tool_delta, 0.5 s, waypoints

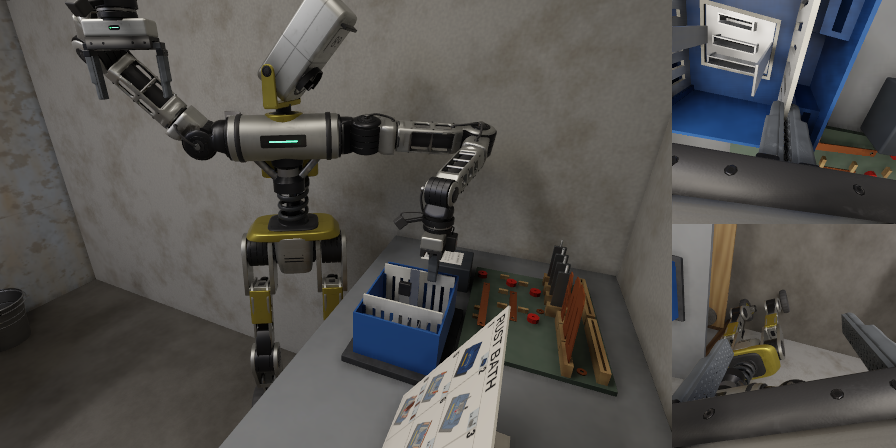R -384 36 738, 0 100 0, -100 0 -5, 110. L 223 461 754, 0 100 0, 43 0 90, 3. Base. Camera 601, -1 39 92, 100 2 0

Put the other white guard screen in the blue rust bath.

R500500500 L500500500500500500515 B500500500
